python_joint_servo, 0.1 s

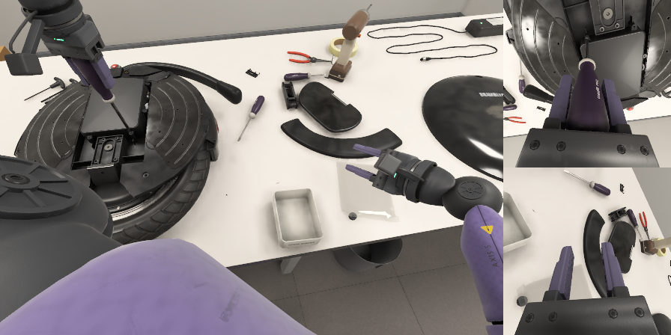R joints 42 18 -44 70 -88 50 -115, 435 39 173, 23 87 -43, 71 15 68, 30. L joints 40 105 -46 88 -78 82 -170, 238 475 286, 1 0 -100, -39 92 0, 32. Torso joints 421. Camera 92 43 570, 44 31 -84, 58 -82 0
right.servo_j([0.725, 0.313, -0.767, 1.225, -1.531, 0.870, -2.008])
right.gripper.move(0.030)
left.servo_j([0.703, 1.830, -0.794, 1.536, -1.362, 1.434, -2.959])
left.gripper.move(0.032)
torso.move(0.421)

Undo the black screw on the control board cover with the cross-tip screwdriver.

left.servo_j([0.700, 1.824, -0.794, 1.530, -1.362, 1.442, -2.959])
left.gripper.move(0.001)
